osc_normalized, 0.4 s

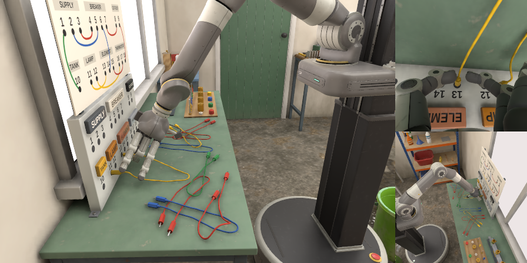R 792 138 44, 55 4 -84, -2 100 3, 16, tips 0 -20 158, 30 123 159, 0 19 160, -30 125 157. Camera 623 925 479, -5 -91 -41, -100 7 -4

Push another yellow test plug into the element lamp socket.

[0.002, -0.001, 0.000, 0.000, 0.000, 0.000, 0.92, 0.000, 0.029, -0.002, 0.000, -0.006, 0.007, 0.000, -0.027, 0.000, 0.000, 0.000, 0.000]
